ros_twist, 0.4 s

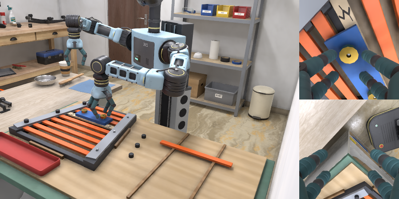R 400 -241 198, 0 0 -100, -94 34 0, 60, tips 19 -38 131, 19 38 131, -19 37 131, -19 -38 131. L 450 185 78, 0 -6 -100, 100 -6 0, 34, tips 19 25 131, 19 -25 131, -19 -24 131, -19 24 131. Base. Camera 903 1178 587, -54 -75 -38, -82 57 4

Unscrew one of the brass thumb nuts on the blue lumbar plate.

right_twist: {linear: {x: 0.000, y: 0.000, z: 0.000}, angular: {x: 0.00, y: 0.00, z: 0.00}}
right_gripper: {position: 0.060}
right_thumb: {thumb_x: 0.000, thumb_y: 0.000, thumb_z: 0.000}
right_index: {index_x: 0.000, index_y: 0.000, index_z: 0.000}
right_middle: {middle_x: 0.000, middle_y: 0.000, middle_z: 0.000}
right_ring: {ring_x: 0.000, ring_y: 0.000, ring_z: 0.000}
left_twist: {linear: {x: -0.028, y: 0.023, z: 0.001}, angular: {x: 0.03, y: -0.02, z: -2.02}}
left_gripper: {position: 0.034}
left_thumb: {thumb_x: 0.000, thumb_y: 0.000, thumb_z: 0.000}
left_index: {index_x: 0.000, index_y: 0.000, index_z: 0.000}
left_middle: {middle_x: 0.000, middle_y: -0.003, middle_z: 0.001}
left_ring: {ring_x: 0.000, ring_y: 0.000, ring_z: 0.000}
cmd_vel: {linear: {x: 0.000, y: 0.000}, angular: {z: 0.000}}
